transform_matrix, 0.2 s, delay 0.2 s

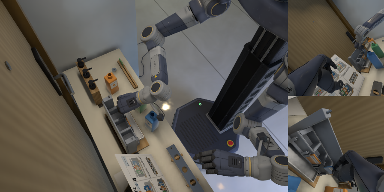R 570 -122 127, 11 -53 -84, 99 2 11, 0, tips 15 42 124, 17 54 125, 7 45 63, -10 42 56, -22 41 51. L 438 265 254, 44 -37 -82, -63 53 -57, 26, tips 15 -19 124, 15 -75 125, 6 -43 74, -10 -41 66, -21 -39 60. Base. Camera 707 345 1058, -23 -44 -87, -87 49 -1
right matrix: 0.039 0.994 0.107 0.570 0.849 0.023 -0.528 -0.122 -0.528 0.111 -0.842 0.127; gripper: 0.000; thumb: 0.015 0.042 0.124; index: 0.017 0.054 0.125; middle: 0.007 0.045 0.063; ring: -0.010 0.042 0.056; little: -0.022 0.041 0.051
left matrix: -0.642 -0.628 0.440 0.438 -0.766 0.526 -0.369 0.265 0.000 -0.574 -0.819 0.254; gripper: 0.026; thumb: 0.015 -0.019 0.124; index: 0.015 -0.075 0.125; middle: 0.006 -0.043 0.074; ring: -0.010 -0.041 0.066; little: -0.021 -0.039 0.060
base: 0.000 0.000 0.000

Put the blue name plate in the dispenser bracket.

right matrix: 0.113 0.991 0.077 0.570 0.845 -0.056 -0.531 -0.122 -0.522 0.125 -0.844 0.118; thumb: 0.017 0.060 0.116; index: 0.020 0.036 0.116; ring: -0.011 0.042 0.056; little: -0.021 0.041 0.052
left matrix: -0.642 -0.628 0.440 0.438 -0.766 0.526 -0.368 0.265 -0.001 -0.574 -0.819 0.254; thumb: 0.015 -0.018 0.124; index: 0.014 -0.076 0.125; middle: 0.006 -0.043 0.075
